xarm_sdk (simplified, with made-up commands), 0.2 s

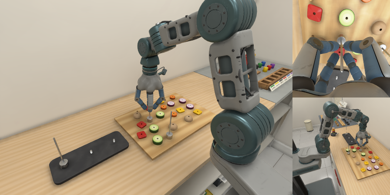R 588 -48 100, -1 0 -100, -81 58 1, 21, tips 0 -20 157, 20 0 157, 0 20 158, -20 0 157. Base. Camera 115 343 516, 67 -53 -52, -62 -78 -1
arm.set_servo_cartesian([587.6, -48.5, 99.7, 179.6, -0.1, -125.8])
arm.set_gripper_position(111)
arm.move_thumb(0.0, -19.7, 157.4)
arm.move_index(20.3, 0.0, 157.3)
arm.move_middle(0.0, 20.1, 157.5)
arm.move_ring(-20.2, 0.0, 157.5)
base.move(0.0, 0.0, 0.0)

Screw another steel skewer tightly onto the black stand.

arm.set_servo_cartesian([586.7, -48.1, 80.6, 179.9, 0.1, -125.8])
arm.set_gripper_position(58)
arm.move_thumb(0.0, -13.7, 154.4)
arm.move_index(11.3, 0.0, 153.3)
arm.move_middle(0.0, 11.1, 153.5)
arm.move_ring(-11.2, 0.0, 153.5)
base.move(0.1, 0.0, 0.0)
